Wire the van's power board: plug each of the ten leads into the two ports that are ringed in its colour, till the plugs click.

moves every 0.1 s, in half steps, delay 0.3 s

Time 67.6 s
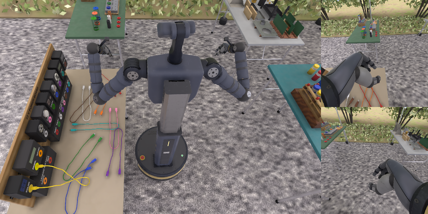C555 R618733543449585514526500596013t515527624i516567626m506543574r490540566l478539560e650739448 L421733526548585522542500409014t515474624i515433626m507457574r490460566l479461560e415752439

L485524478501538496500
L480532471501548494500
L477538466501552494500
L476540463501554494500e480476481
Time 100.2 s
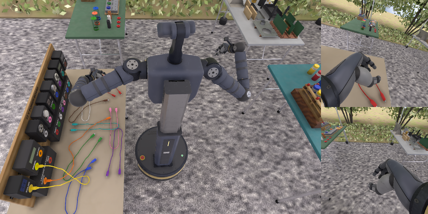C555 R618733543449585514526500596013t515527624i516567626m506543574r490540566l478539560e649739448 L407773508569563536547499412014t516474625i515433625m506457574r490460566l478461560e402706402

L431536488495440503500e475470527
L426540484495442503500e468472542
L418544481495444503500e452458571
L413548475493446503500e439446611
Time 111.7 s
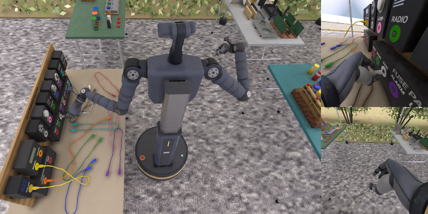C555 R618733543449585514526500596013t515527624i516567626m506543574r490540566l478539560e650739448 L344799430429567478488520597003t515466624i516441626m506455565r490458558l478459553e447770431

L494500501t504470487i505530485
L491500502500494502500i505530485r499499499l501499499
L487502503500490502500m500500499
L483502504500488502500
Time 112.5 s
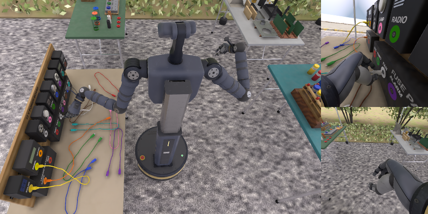C555 R619733543449585514526500596013t515527624i516567626m506543574r490540566l478539560e650739448 L344799430430566472481520596001t511464623i516442625m506455563r489457556l478458551e444769435

L470504505501490504500
L472504506499494504500
hold
hold
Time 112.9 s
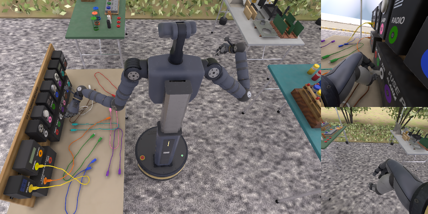C555 R619733543449585514526500596013t515527624i516567626m506543574r490540566l478539560e649739448 L342798430432565465471520594000t508462622i516441626m506455563r490457556l478458551e440768440

L475506502
L475506502502504500500
hold
L474508504
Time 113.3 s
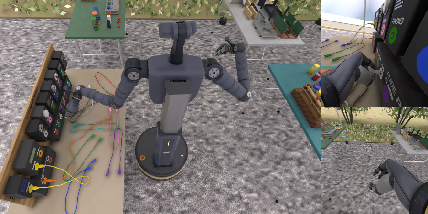C555 R619733543449585514526500596013t515527624i516567626m506543574r490540566l478539560e649739448 L342798431433564462467520592000t507460622i516439626m506455563r490457556l478458551e438767442

L474510506
L473512508501502502500
L471512508501500502500
hold
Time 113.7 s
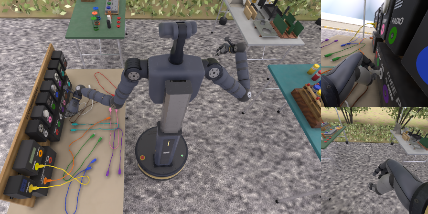C555 R619734543449585514526500596013t515527624i516567626m506543574r490540566l478539560e650739448 L342798431433564463467520592000t507460622i516439626m506455563r490457556l478458551e438767442

L472508506
hold
hold
L471510508
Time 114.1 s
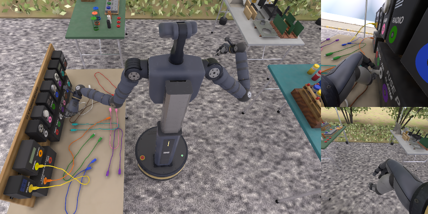C555 R620734543449585514526500596013t515527624i516567626m506543574r490540566l478539560e650739448 L341799431434564461465520592000t507459621i515438626m506455563r490457556l478458551e437767444

L471512512502502500500
L469512511
L474512506500500500500i507536483
hold
hold
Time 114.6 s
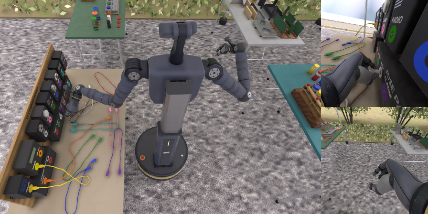C555 R620733543449585514526500596013t515527624i516567626m506543574r490540566l478539560e650739448 L341799432434564461465519592000t510459622i515437626m506455563r490457556l478458551e436767445

hold
L483506502502504500500
L490504498502502500500
L490504498e510504517
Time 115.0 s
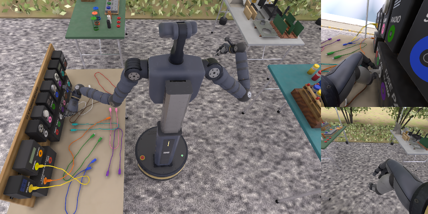C555 R620734543449585514526500596013t515527624i516567626m506543574r490540566l478539560e650739448 L341799432434564459463520591000t510459622i515437626m506455563r490457556l478458551e435766446

Le519506550
L489502502e521504569
Le517498574
L487504501500502502500e513492577
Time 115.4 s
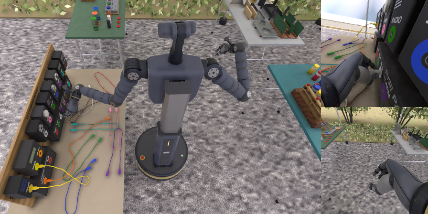C555 R619733543449585514526500596013t515527624i516567626m506543574r490540566l478539560e650739448 L341799432435564459463520591000t510460622i515438626m506455563r490457556l478458551e437767446

Le508488578
Le503482575
L487502501e497476573
Le492470570
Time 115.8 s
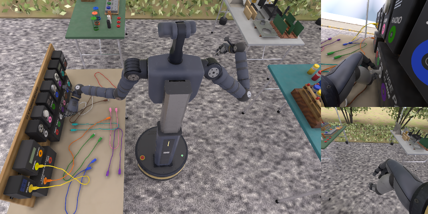C555 R619733543449585514526500596013t515527624i516567626m506543574r490540566l478539560e649739448 L341799432434564460463519591000t510460622i515438626m506455563r490457556l478458551e441767462

Le486464567
Le481460561
Le478458558
L488502499e473456551
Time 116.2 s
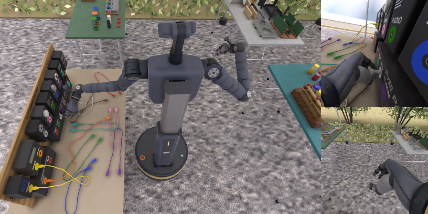C555 R619733543449585514526500596013t515527624i516567626m506543574r490540566l478539560e650739448 L341799432434564460463519591000t510460622i515438626m506455563r490457556l478458551e442763477

Le470452546
Le468452540
Le465452533
Le465452527
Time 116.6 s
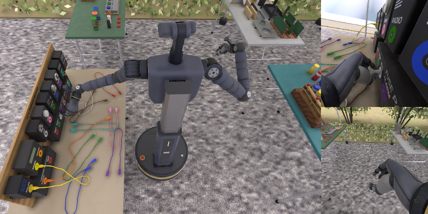C555 R619733543449585514526500596013t515527624i516567626m506543574r490540566l478539560e649739448 L341799432434564460463519591000t510460622i515438626m506455563r490457556l478458551e439754490

L490502500t508478491i506531486m500500501r500500501e471462518
L495498497t506491497i503517493m500501505r500502503l500501501e487480511
L497498497498500500500t505507501i500501498m500501510r500501505l500501504
L497498497t505512502i500494500m500500507r500502505l500502505
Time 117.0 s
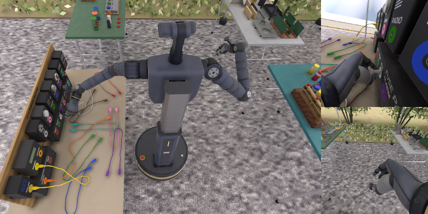C555 R619733543449585514526500596013t515527624i516567626m506543574r490540566l478539560e649739448 L341799432434564460463519591000t510461622i515439626m506455563r490457556l478458551e433744498

Lt506512502i500493500m500500503r500501504
Lm500500502r500500502
L502500500t501503500i500498500m500500503r500500502l500500502
Lt501503500m500500502r500500502
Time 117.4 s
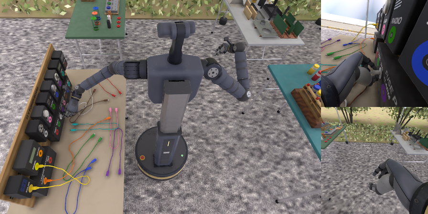C555 R618733543449585514526500596013t515527624i516567626m506543574r490540566l478539560e650739448 L341799431434563459463520591008t514469624i515436625m506456571r490459561l478460555e431742499

L503498503i500501500m500500502r500500502
L509492504t500501500r500500502l501500502
L523480514502504500500
L543464525502510500500t500499500
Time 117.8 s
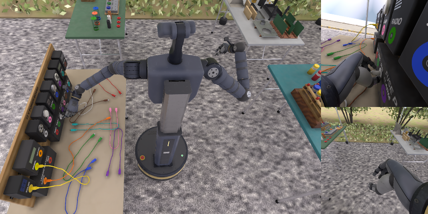C555 R618733543449585514526500596013t515527624i516567626m506543574r490540566l478539560e650739448 L341798431434563459463520591014t515474624i516432626m506456573r490459564l478460557e431742499

L555458536502524500500l500501501
L554460540502538500500
L547468538504548499500
L539474536504552499500
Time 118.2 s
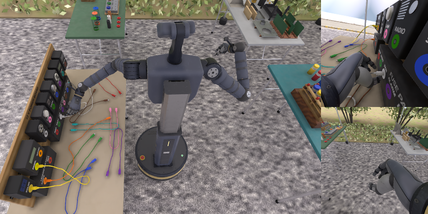C555 R618733543449585514526500596013t515527624i516567626m506543574r490540566l478539560e650739448 L347793435432564464468519593014t515474624i516433625m506457574r490459565l479460559e437738506

L531478534502554499500
L525484535502554499500
L520488536504554499500
L518492537505556497500
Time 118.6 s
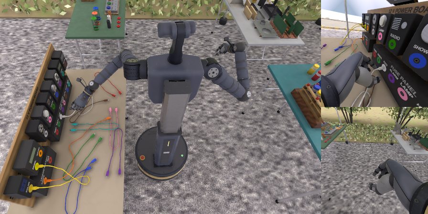C555 R618733543449585514526500596013t515527624i516567626m506543574r490540566l478539560e650739448 L357787445425565491503516599014t515474624i516433625m506457574r490459566l478461560e449729517

L516494537505556497500
L514496538505554497500
L512498538503554497500
L512502538503556495500
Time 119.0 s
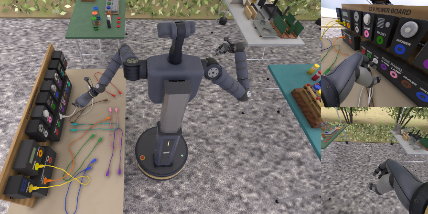C555 R618733543449585514526500596013t515527624i516567626m506543574r490540566l478539560e650739448 L361784452427566519537514592014t515474624i516433625m506457574r490459566l478461560e448721520

L509504539503556495500
L507506539501556494500
L505508540501556496500
L503510540501554496500
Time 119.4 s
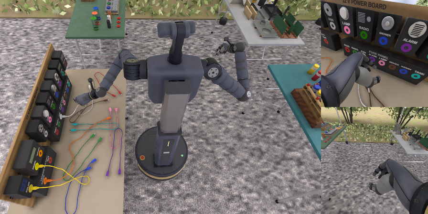C555 R618733543449585514526500596013t515527624i516567626m506543574r490540566l478539560e650739448 L365784462446568550574510567014t515474624i516433625m506457574r490459566l478461560e448728517

L502514542501554496500
L504516542499556494500e483544457
L504520542499556494500e480538456
L502522544499554496500e482536457
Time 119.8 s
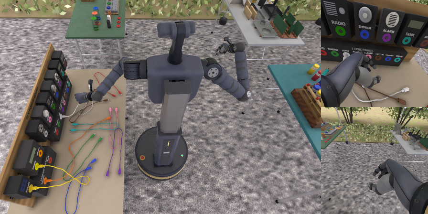C555 R618733543449585514526500596013t515527624i516567626m506543574r490540566l478539560e650739448 L367786472472569567594507533014t515474624i516433625m506457574r490459566l478461560e448740510

L503528546499552496500e485534457
L503534546499552496500e483530459
L505540547499546498500
L508546543499534498500
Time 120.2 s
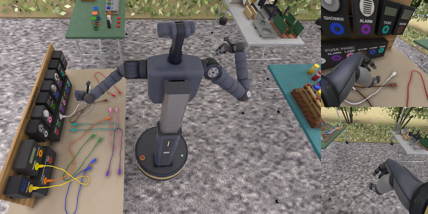C555 R618733543449585514526500596013t515527624i516567626m506543574r490540566l478539560e649739448 L369791481503570571600503493014t515474624i516433625m506457574r490459566l478461560e445748501

L508546537498520500500
L508540529
L506528518
L504516509
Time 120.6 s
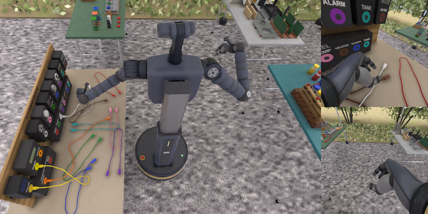C555 R618733543449585514526500596013t515527624i516567626m506543574r490540566l478539560e650739448 L371800491526570566593500463014t515474624i516433625m506457574r490459566l478461560e442754493

L501506502
hold
hold
hold
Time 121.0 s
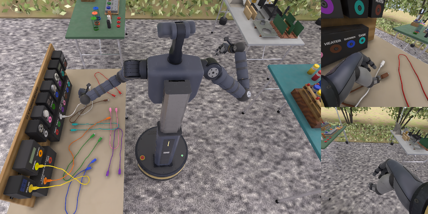C555 R618733543449585514526500596013t515527624i516567626m506543574r490540566l478539560e650739448 L372805494527571565593500462014t515474624i516433625m506457574r490459566l478461560e444755493

L510504511500490500500
L520512521500478500500
L526520531500474500500e545478546
L525526533500476500500e540478540
L517532525500484500500e528488521
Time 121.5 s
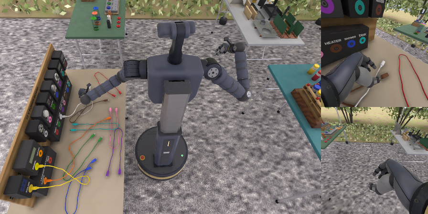C555 R618733543449585514526500596013t515527624i516567626m506543574r490540566l478539560e650739448 L372805495525571566594500465014t515474624i516433625m506457574r490459566l478461560e446755494

L507532514e514498503
L501524506
L500516502
hold
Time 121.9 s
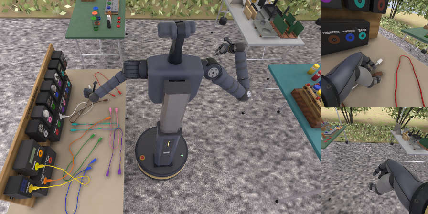C555 R618733544449585514526500596013t515527624i516567626m506543574r490540566l478539560e650739448 L377811501514571569598500480014t515474624i516433625m506457574r490459566l478461560e454751501

Li499500500
Lt498497500i499504500
L500504500t499496500i500505500
Li500506500
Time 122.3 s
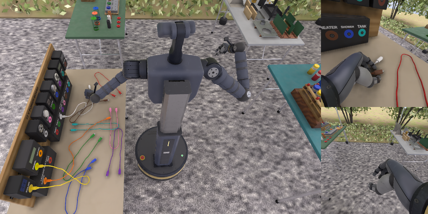C555 R618733543449585514526500596013t515527624i516567626m506543574r490540566l478539560e649739448 L377814502513571570598500481014t516473624i516433625m506457574r490459566l478461560e454752501

Lt499496500i501507500
Lt498496500i500506500
Lt499496500i501507500
Lt498495500i500507500
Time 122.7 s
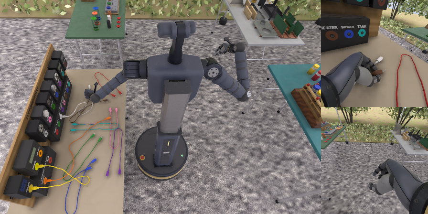C555 R618733543449585514526500596013t515527624i516567626m506543574r490540566l478539560e649739448 L377814502513571570598501481009t516471624i516436626m506457574r490459566l478461560e454752501

Lt499497499i501506498
Lt499491497i501510496m500500498r500500499l501499498
Lt500486495i502514493m500500497r500500497
Lt500484495i502514494m500500497l501499497
